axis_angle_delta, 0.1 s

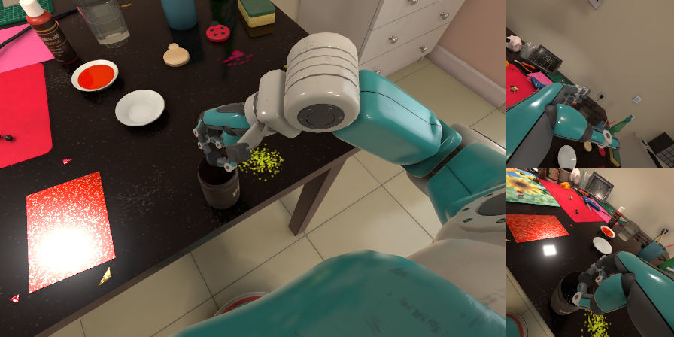R 285 -75 102, -11 39 -92, 95 31 1, 7, tips 11 18 72, 12 41 73, 4 29 44, -6 28 40, -14 27 36. L 364 118 308, 53 -84 14, -85 -53 5, 63, tips 10 8 81, 14 -69 82, 3 -70 83, -8 -70 80, -19 -69 68. Camera 110 -32 385, 43 -24 -87, -49 -87 0

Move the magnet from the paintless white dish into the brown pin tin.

right position: -0.2 -0.1 -0.7; rotation: -0.18 -0.04 0.98 3.8; gripper: 0.0; thumb: 0.1 0.4 -0.2; index: 0.1 -0.4 -0.1; middle: 0.0 0.0 -0.1; ring: 0.0 0.0 -0.1; little: 0.0 0.0 0.0
left position: 0.0 0.0 0.0
